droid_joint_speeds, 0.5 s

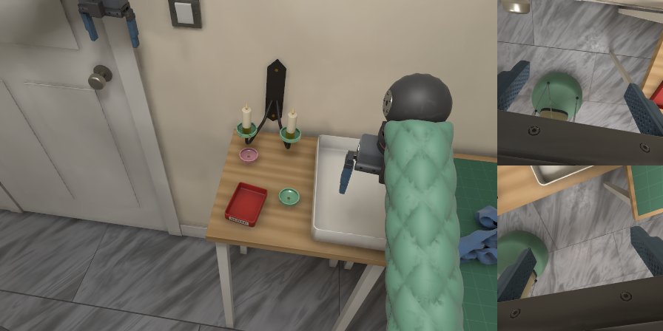R joints -33 87 60 102 93 -116 10, 545 -748 315, 0 0 -100, 0 -100 0, 110. L joints 111 17 -92 79 -72 98 -118, 836 -59 361, 0 0 -100, 0 -100 0, 110. Torso joints 561. Camera 92 -627 852, 64 17 -75, 27 -96 0

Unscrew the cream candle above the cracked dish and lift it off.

[0.00, 0.01, 0.00, 0.00, 0.00, 0.00, 0.01, 0.00, 0.00, 0.01, 0.00, 0.00, 0.00, 0.00, -0.01, 0.00, 0.000]
